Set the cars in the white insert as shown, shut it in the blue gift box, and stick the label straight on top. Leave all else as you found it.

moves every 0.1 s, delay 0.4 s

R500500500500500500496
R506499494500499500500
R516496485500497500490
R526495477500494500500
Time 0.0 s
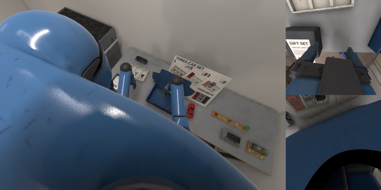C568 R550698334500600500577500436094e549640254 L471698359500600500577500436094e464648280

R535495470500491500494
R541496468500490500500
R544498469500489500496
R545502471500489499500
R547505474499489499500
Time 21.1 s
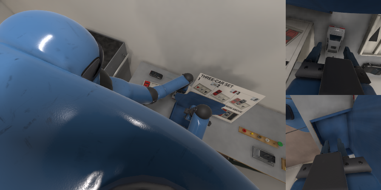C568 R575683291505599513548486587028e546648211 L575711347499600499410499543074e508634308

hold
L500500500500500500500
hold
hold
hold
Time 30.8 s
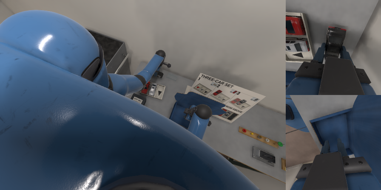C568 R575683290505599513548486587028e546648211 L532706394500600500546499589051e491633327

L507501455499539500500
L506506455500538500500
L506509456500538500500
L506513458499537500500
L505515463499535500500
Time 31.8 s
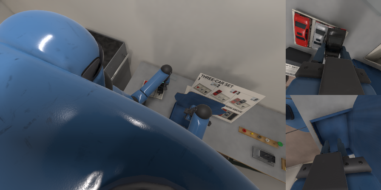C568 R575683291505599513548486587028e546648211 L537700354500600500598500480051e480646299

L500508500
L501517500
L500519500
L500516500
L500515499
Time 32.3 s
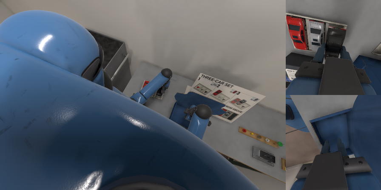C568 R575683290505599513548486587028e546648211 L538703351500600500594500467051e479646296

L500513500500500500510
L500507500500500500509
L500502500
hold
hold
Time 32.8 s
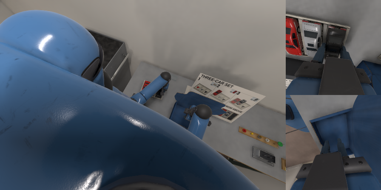C568 R575683290505599513548486587028e546648211 L538713351500600500594500467051e479646297

hold
R490500510500508501500 L500485500
R480499521499517503500 L498470500500500500488
R470499531499524504500 L486468504
R462499537499528504500 L473473508499500500490
R458499539498530504500 L459483513
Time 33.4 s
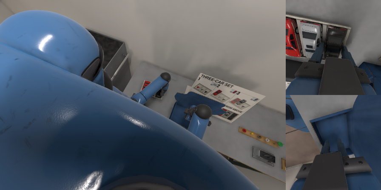C568 R575684291505599513550486586028e546648211 L538714351500600500594500467060e479646297

R458500541498531504500 L449493517500500500491
R461503543499532504500 L445499519
R465506545499534504500 L445499519
R474511547498535504500 L447499518
R485516549498534504500 L449500517500499501500
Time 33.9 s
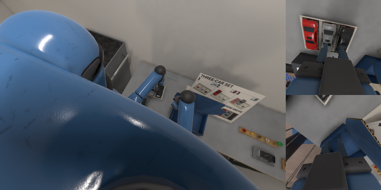C568 R556683310504600508585493552028e549648226 L524700355500600500594500467030e474647295

R504522545498531503500 L458499514
R520526539498526502500 L469498510500500501497
R528524527500517501500 L483499505
R527518516501510500500
R517510507501505500500
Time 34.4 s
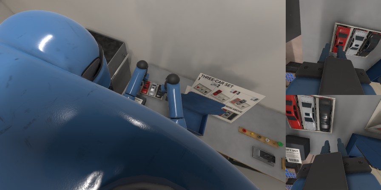C568 R543690335501600502600499491028e546641252 L496700365501600500595499468028e468648291

hold
hold
hold
hold
hold
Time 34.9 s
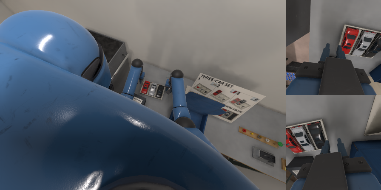C568 R553699345500600500595500467028e549633266 L490699367500600500595500468025e467648291

hold
hold
R500511499 L500510499
R500522499 L500522499
R500526500499500501500 L500527500
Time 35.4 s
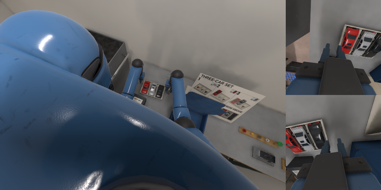C568 R553699345500600500595500468028e550633265 L490699367500600500595500468025e467648291

R501526501 L500527500
R501527500500500500500 L500527500
R500526500 L500525500
R497518500 L502518499
R495509501 L504510498
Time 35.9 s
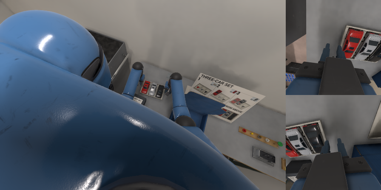C568 R554709345499600499595500468028e550632267 L490709367500600500595500468025e467648291

R494504501 L506504498
R494501502 L506501498
R496500502 L504500499
hold
L503500499
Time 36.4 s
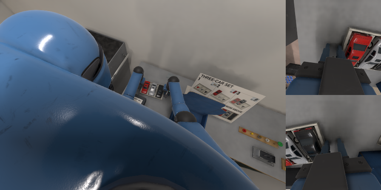C568 R553719345500600499595500468028e550628272 L491719367500600500595500468025e467648291

hold
R497498501 L503497499
R497486501 L503485499
R496471502 L503471499
R496463501 L503464498
R495462500 L501463498
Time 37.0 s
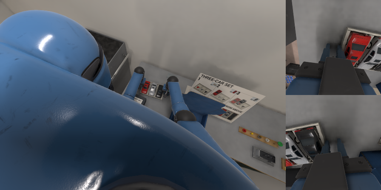C568 R552719346500600499595499468026e549627274 L492719367499600500595501468024e467648292

R489464500 L495464497
R481466499 L488467496
R470472490500501501500 L477473490500501499500
R461478480501502501500 L469479482500502499500
R464481466501503501500 L473482471500504499500
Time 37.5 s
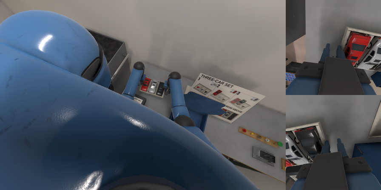C568 R551703346501600499595499468026e549632268 L491703366499600500595501468024e467648290

R474482455500505502500 L484483462499506499500
R488486450500505502500 L499486458499506499500
R502490449501505501500 L512490457499505499500
R513493452500504501500 L523494457499504499500
R521495457500502502500 L529496458499503499500
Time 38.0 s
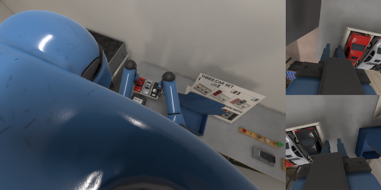C568 R538692336501600500594499465026e544638256 L479692359499600501594501465024e464648281

R527498463 L534499461
R531500467 L537500464
R534501470500500501500 L540502467
R537502472 L543503469
R540503475 L545504472
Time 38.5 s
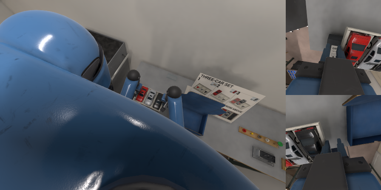C568 R541688310501600500590499457026e546647233 L484687338499600501590502457024e457646264

R541504477 L546504475
R541505480 L547504477
R542506481 L548505479
R543506482 L550506481
R544506484 L550506482
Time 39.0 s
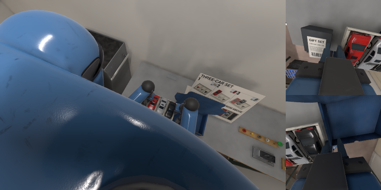C568 R565690292500600500590500457026e548648217 L508690320498600501590502457024e447645268

R545507486 L550506483
R545507487 L551506485
R544507488 L551506486
R544507489 L550506487
R540507491 L546506489
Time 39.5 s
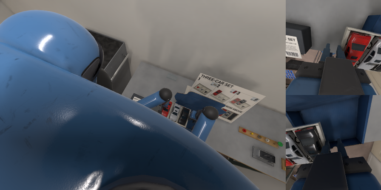C568 R589694282500600500590500457026e548648215 L532694309498600501590502457024e457648281

R534506493 L540505491
R519503496 L525501494
hold
hold
hold
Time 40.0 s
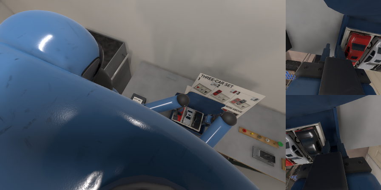C568 R613698276500600500590500457026e554648221 L556699303498600501590502457024e477647286

hold
L504498499
hold
R497504502 L504503501
R497512505 L503511503
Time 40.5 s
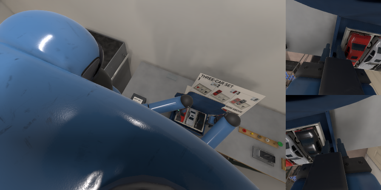C568 R617699275501600500590499457027e557648223 L560699302499600501590501457024e482647287

R497520505 L503518503
R497525503 L503523501
R497525501 L504524500
R497523501 L504522499
R497520501 L503519499
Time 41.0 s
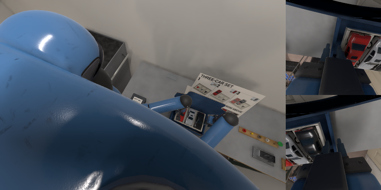C568 R617703276501600499590499457027e557648223 L560703303499600501590501457024e482647287

R497516501 L503515499
R498510500 L502509500
R501504499 L500502501
R502500498 L499499501500500499500
hold
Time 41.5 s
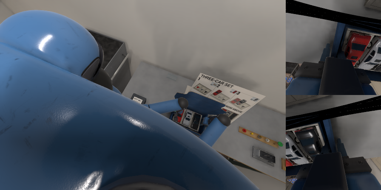C568 R617716277500600499590499457027e558647224 L560716304499600500590501457024e483646287

L499499500
hold
hold
R500482500 L499484500
R500464500500500500503 L499468500
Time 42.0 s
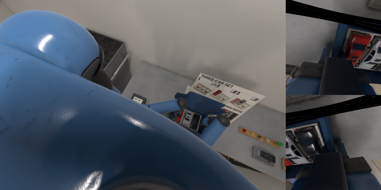C568 R618718276500600500590500457028e559647224 L560718304500600500590500457025e483646288

R498455499500497500500 L499458500500501500500
R496455499501494501507 L497455502499504500503
R494463499501489502500 L490455510499514499500
R493475498501486502500 L484457518498525497504
R495488499501490502500 L483466526499532495500
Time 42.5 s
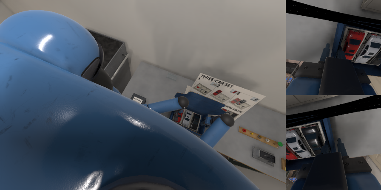C568 R618708276500600500591500458028e558647224 L560708304500600500590500457025e481647287

R498496500 L485476531501535493505
L488483535502535493500
L490488538503535493500
L493491541503535493500
L494492544504535494500
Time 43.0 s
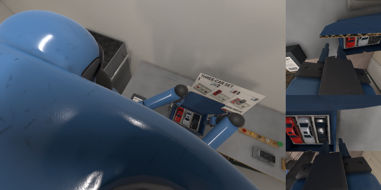C568 R616694276497600502597504474035e557648223 L553687313506600498566494425031e477647288

L496493548505535495500
L498494551505535495503
L500494554504534496500
L503493556503532496500
L506490556502528497500
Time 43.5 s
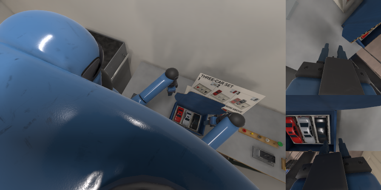C568 R616693276497600502597504474035e557648223 L549681333516598495511493401031e477647292

L507489553501523498500
L507489543500517498500
L506490532500511499500
L504494517500505500500
hold
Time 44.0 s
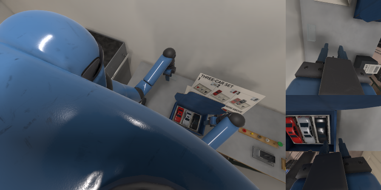C568 R616693276497600502597504474035e557648223 L550677363520597489451500413034e488641311

L500499499
hold
hold
R500500500
B499498501
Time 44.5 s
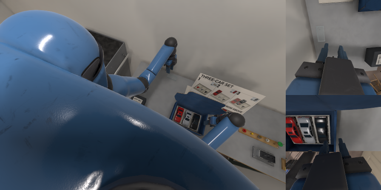C568 R615694276497600502597504474035e557648223 L553674377519597484436500423034e495633324

B497493503
B494486508
B491479512
L501498497 B488472516
B486465519
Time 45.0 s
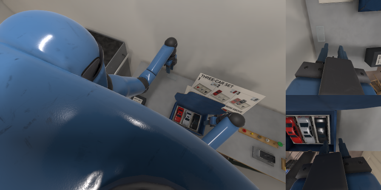C568 R616693275497600502597504474035e557648223 L553674377519597484436500423034e495633323

B484460522
B483457524
B482455525
B481453526
B481452526
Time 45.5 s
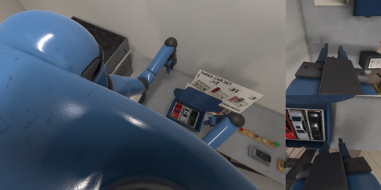C568 R616693276497600502597504474035e557648224 L553674377519597484436500423034e495633326

B482453526
B483456525
B484459523
B485464520
B487470517
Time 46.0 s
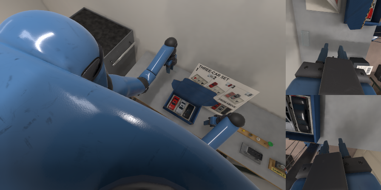C568 R616693276497600502597504474035e556648225 L553673377519597485436500423034e494633326

B490476513
B493483510
B496490506
hold
hold
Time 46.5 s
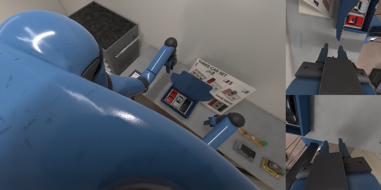C568 R615694276497600502597504474035e556648225 L553673377519597485436500423034e494633326

hold
hold
hold
hold
hold
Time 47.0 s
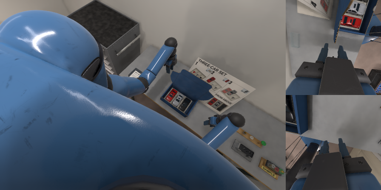C568 R615694276497600502597504474035e557648223 L553674377519597485436500423034e495633323

hold
hold
R504493513501491501500
R509485525503481502500
R515480536506472501500
